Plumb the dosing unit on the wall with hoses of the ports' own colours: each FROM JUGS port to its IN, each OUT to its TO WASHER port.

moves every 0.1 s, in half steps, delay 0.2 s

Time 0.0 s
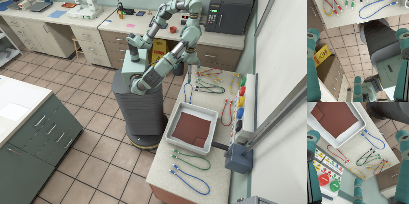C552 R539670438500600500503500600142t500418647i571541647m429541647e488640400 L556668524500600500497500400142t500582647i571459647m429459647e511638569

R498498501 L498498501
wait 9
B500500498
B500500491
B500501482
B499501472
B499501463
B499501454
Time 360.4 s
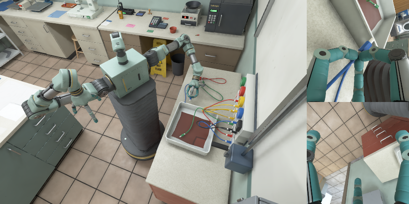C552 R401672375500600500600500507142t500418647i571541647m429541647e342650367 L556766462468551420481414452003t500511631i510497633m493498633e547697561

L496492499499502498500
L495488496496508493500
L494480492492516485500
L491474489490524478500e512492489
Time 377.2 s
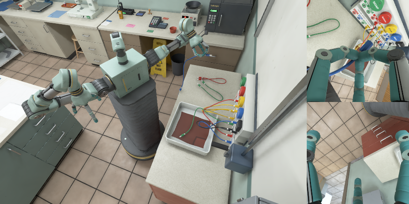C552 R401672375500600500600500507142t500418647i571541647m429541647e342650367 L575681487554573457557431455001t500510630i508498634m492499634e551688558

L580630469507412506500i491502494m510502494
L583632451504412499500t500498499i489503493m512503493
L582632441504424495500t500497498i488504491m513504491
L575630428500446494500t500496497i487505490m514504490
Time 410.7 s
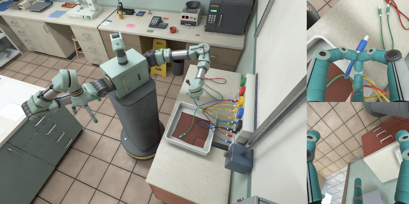C552 R400672375500600500600500507142t500418647i571541647m429541647e342650367 L559736446518582554556446563001t500507632i509496633m492497633e569667480

L556454416538598497500e461472420
L556456416543594496500e462482424
L556462416550592494500e464494429
L556468414554588493500e471510435
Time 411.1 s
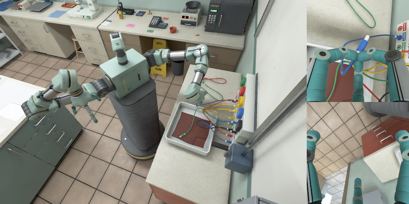C552 R400672375500600500600500507142t500418647i571541647m429541647e342650367 L567729433544574550577440522001t500507632i509496633m492497633e563660466

L556480414561584491500e475528436
L557492412564580488500e480546440
L559506411562572487500i495503497m505503497e485562444
L561516412558562486500t500497498i494503496m506503496e489574451
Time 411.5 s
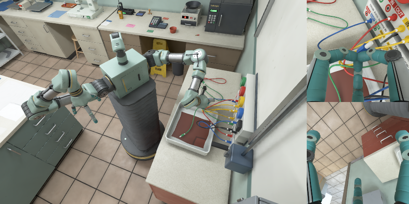C552 R400672375500600500600500507142t500418647i571541647m429541647e342650367 L578723417572556540569440460000t500507632i507496632m493496632e557660455

L564520417548548487500i494504496
L564524425538536490500t500496497i493504495m507504495
L562524439525524493500t500495497i492504494m508504494
L560522453i492505494m509504494
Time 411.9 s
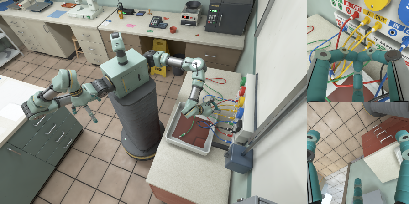C552 R400672375500600500600500507142t500418647i571541647m429541647e342650367 L589725402587540529546455423000t500507632i507496632m493497632e555669447

L555518470t500498499i496502498m504502498
L545512482t500499499i497501498m503501498
L534508491t500500499
L522504496t500499499m503501498
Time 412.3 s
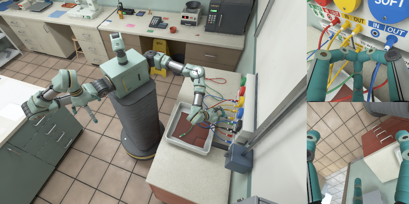C552 R400672375500600500600500507142t500418647i571541647m429541647e341650367 L598728393590535526539461417000t500507632i507496633m493497633e555683445

hold
hold
L501498504
hold
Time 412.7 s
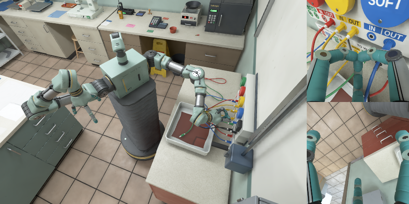C552 R400672375500600500600500507142t500418647i571541647m429541647e341650367 L602729392590535525539461417000t500508632i507496632m493497632e555686444

hold
hold
hold
L500496506i497502498
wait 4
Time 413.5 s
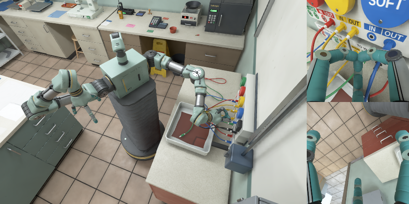C552 R400672375500600500600500507142t500418647i571541647m429541647e341650367 L602729392590535525539461417000t500508632i507496632m493497632e556686445

L496500515493502504500t500500499i498501499m501500499
L491502531482502511500t500506501i504497500m496496500
L483506558464504523500t500513501i511494500m489493500
L476506581448504535500t500514501i512493500m488493500
L470506604430502548500t500509500
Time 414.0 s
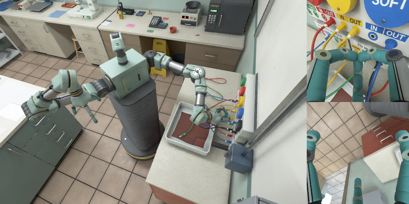C552 R400672375500600500600500507142t500418647i571541647m429541647e341650367 L601730394590538523539459417002t500509632i507496632m492496632e557686447

L463504618420500560500
L460498628415496571500
L460496630417492578500
L460496628421488583500
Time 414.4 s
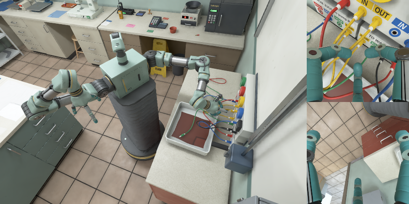C552 R400672375500600500600500507142t500418647i571541647m429541647e342650367 L597732407578562505549444433028t500522633i519489632m481489632e569682471

L464500623427486587500
L466516615436482592500
L470532604441482595500
L477554585451484590500
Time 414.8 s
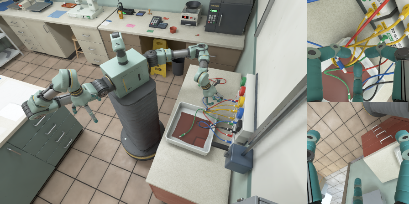C552 R400672375500600500600500507142t500418647i571541647m429541647e341650367 L590733426546585475576448462029t500523633i519489632m480489632e572685511

L485566566460484578500
L493568546472488559500
L497564530482492541500
L497548518
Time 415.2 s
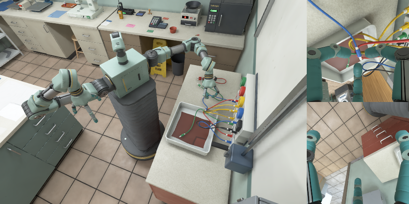C552 R400672375500600500600500507142t500418647i571541647m429541647e342650367 L584741440505588452597484480029t500523633i519489632m480489632e564689537

L497532510
L496516505
hold
hold
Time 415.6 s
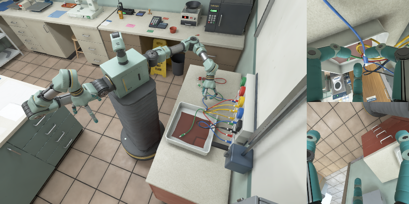C552 R401672375500600500600500507142t500418647i571541647m429541647e342650367 L583750444491583445599500484029t500523633i519489632m480489632e562691541

hold
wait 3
L497496497
hold
hold
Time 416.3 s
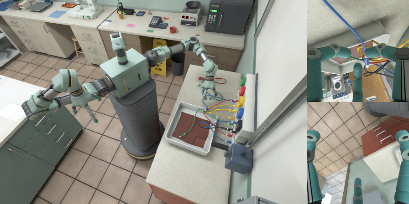C552 R401672375500600500600500507142t500418647i571541647m429541647e342650367 L583751444491583445599500484029t500523633i519489632m480489632e562691541

hold
hold
L496510501496490501500
L496524501489478501500
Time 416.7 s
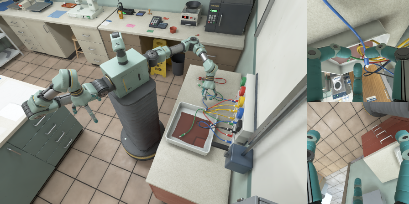C552 R401672375500600500600500507142t500418647i571541647m429541647e342650367 L583751444491583445599500484029t500523633i519489632m480489632e562691541

L493544502481464501500
L493556502477456501500
L491560502479464500500
L491558502485476502500
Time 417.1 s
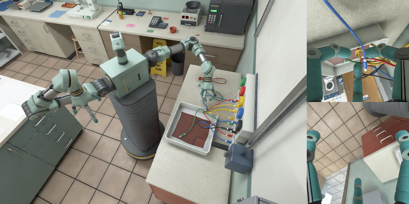C552 R401672375500600500600500507142t500418647i571541647m429541647e342650367 L583756443498580440600500497029t500523633i519489632m480489632e561691543

L494552500492488500500
L496550499
L499542498
L498536499
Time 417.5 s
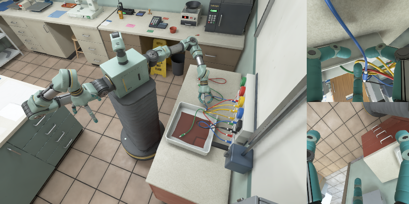C552 R401672375500600500600500507142t500418647i571541647m429541647e342650367 L582765443507575434599500510029t500523633i519489632m480489632e560693545

L498526499
L498518499
L498510499
hold
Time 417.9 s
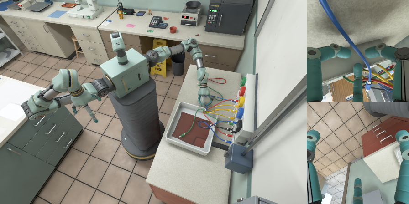C552 R401672375500600500600500507142t500418647i571541647m429541647e342650367 L582771443507574434599500511029t500523633i519489632m480489632e561695543

hold
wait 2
L499496502t500494500i496502500m504502500
hold
Lt500495500i496502500m504502500
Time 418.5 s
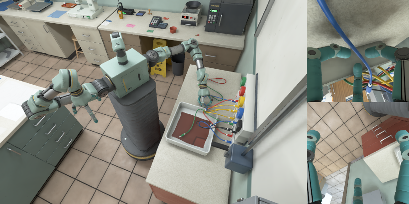C552 R401672375500600500600500507142t500418647i571541647m429541647e342650367 L582772443507574434599500511029t500523633i519489632m480489632e561696542

Lt500496500i496502500m504502500
Lt500497500i496502500m504502500
Lt500496500i496503500m504502500
Lt500496500i496503500m504503500
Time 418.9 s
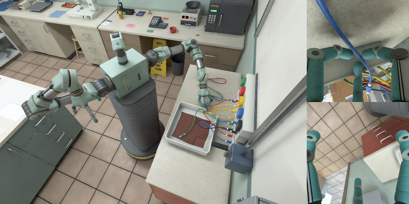C552 R401672375500600500600500507142t500418647i571541647m429541647e342650367 L583772443507574434599500511018t500516633i515491633m485491632e561696542

Lt500496500i496503500m504503500
Lt500495500i495503500m505503500
L499496502t500494499i494503499
L499488502t500498498i497501498m503501498
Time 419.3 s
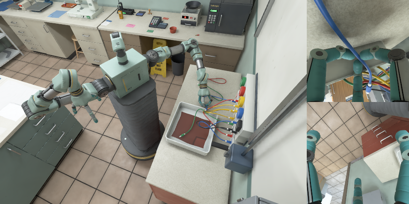C552 R401672375500600500600500507142t500418647i571541647m429541647e342650367 L583772443507574434599500511011t500513634i512493634m488493634e561696542

L499478504t500495496i493504495m506504495
L500460508t500493495i491506493m509506493
L499444512t500492495m509506493
L500434515t500493496i491505494m509506494
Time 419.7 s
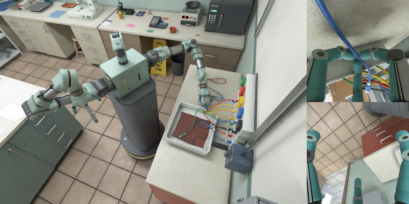C552 R401672375500600500600500507142t500418647i571541647m429541647e342650367 L583771443507574434599500511009t500512634i511493634m489493634e561695543

L498432514
L499440512
L500456508
L498472506
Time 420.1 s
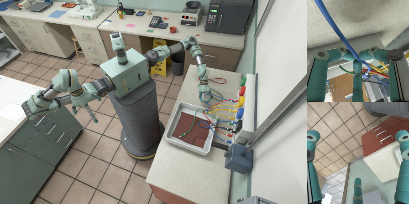C552 R401672375500600500600500507142t500418647i571541647m429541647e342650367 L583762445507574434599500511007t500511633i509494633m490494634e559692547

hold
hold
hold
hold
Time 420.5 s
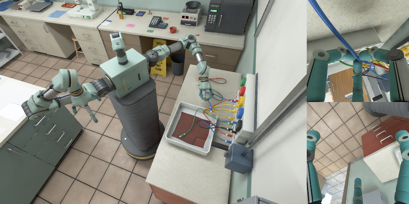C552 R401672375500600500600500507142t500418647i571541647m429541647e342650367 L583757446507575434599500511006t500511633i509493633m490494634e558691549

L501494511500502500500
L502490521502504501500
L504484543506514500500
L503478559513524500500
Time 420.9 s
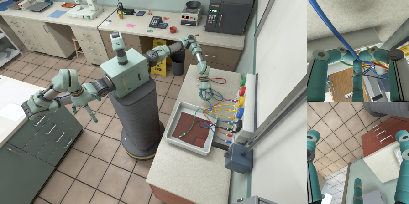C552 R401672375500600500600500507142t500418647i571541647m429541647e342650367 L583757446507575434599500511006t500511633i509493633m490494634e557690549

L501476573521540498500
L498476579530554496500
L492482579535566494500
L488490576538572490500
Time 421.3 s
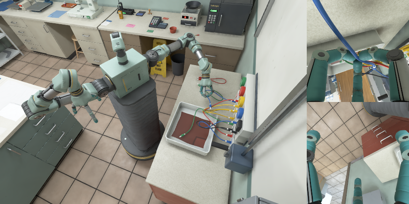C552 R401672375500600500600500507142t500418647i571541647m429541647e342650367 L584755453502577437600500503006t500511633i509493633m490494634e555688552

L482502570539576487500
L479516565539576482500
L475530555536576477500
L475544549535576475500
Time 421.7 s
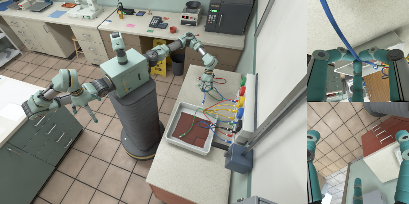C552 R401672375500600500600500507142t500418647i571541647m429541647e342650367 L582753467485589458593499463006t500510633i509493633m490494634e556688552

L474556538531574472500
L477566529528572469500
L482574520524566469500
L485576510519558472500
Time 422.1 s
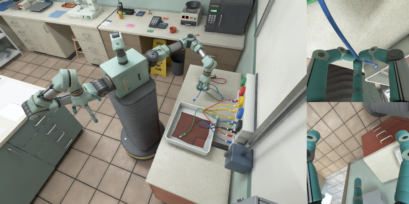C552 R401672375500600500600500507142t500418647i571541647m429541647e342650367 L578760476484597483569499428006t500510633i509493633m490494634e558689549

L490574505513542479500e516518473
L493568502506528485500
L495554503
L497542503501506496500
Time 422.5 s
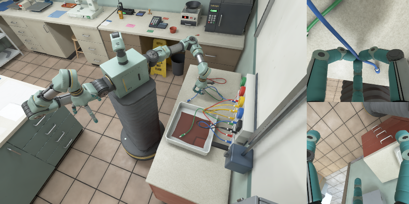C552 R401672375500600500600500507142t500418647i571541647m429541647e342650367 L576770479496600497544499410006t500510633i509493633m491494634e560693545

L498528501
L498518501
hold
hold
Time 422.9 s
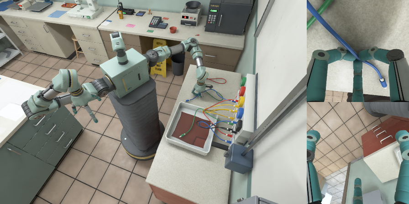C552 R401672375500600500600500508142t500418647i571541647m429541647e342650367 L576780479500600500536500407006t500511633i509493633m491494634e561694543

hold
hold
Lt500496497i495505496m505503495
Lt500507500i505499499m496498499
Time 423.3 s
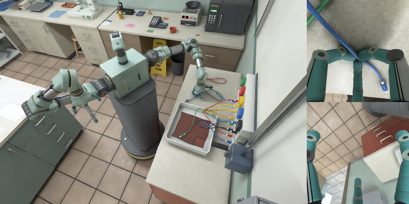C552 R401672375500600500600500507142t500418647i571541647m429541647e342650367 L576782479500600499536499407006t500511633i509493633m491494634e561695542

Lt500519501i516492501m484491501
Lt500522502i520490502m481489502
Lt500517502i517491502m484491502
Lt500507501
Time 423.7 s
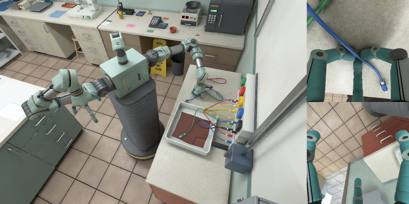C552 R401672375500600500600500507142t500418647i571541647m429541647e342650367 L576782479500600499536499407017t500518633i513491633m486492633e561695542

Lt500503500
Lt500501500m497498500
hold
L498500501t500499500
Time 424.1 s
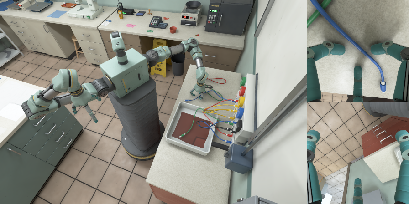C552 R401672375500600500600500507142t500418647i571541647m429541647e342650367 L576781479500600499536499407052t500535635i529483635m471483635e561695542

hold
Li501500501
L498500501502500501500m500500501
hold
L498492501
L499478502
L499456502
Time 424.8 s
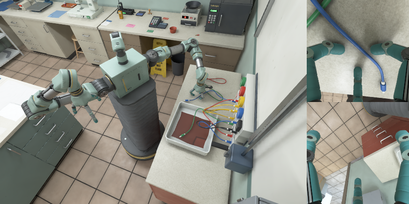C552 R400672375500600500600500507142t500418647i571541647m429541647e342650367 L576781479500600500536500407053t500533635i530483635m470482635e561695542

L499432502i499500500m501501500
L498410501
L498392501
L498388501
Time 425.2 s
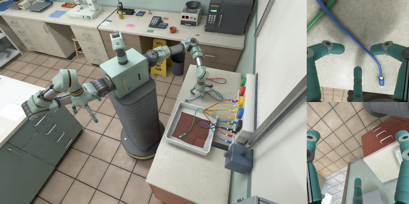C552 R401672375500600500600500507142t500418647i571541647m429541647e342650367 L576778479500600500536500407053t500533635i530483635m470482635e561693543

L499400502
L498428501
L498458501
hold
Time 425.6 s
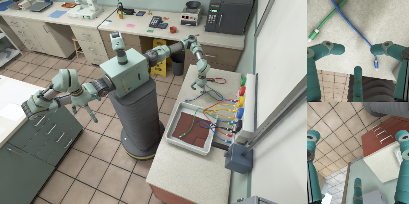C552 R400672375500600500600500507142t500418647i571541647m429541647e342650367 L576760479500600500536500407052t500533635i530483635m471483635e559690546

hold
hold
hold
L496498499499492502500t500492498i493504497m507504497
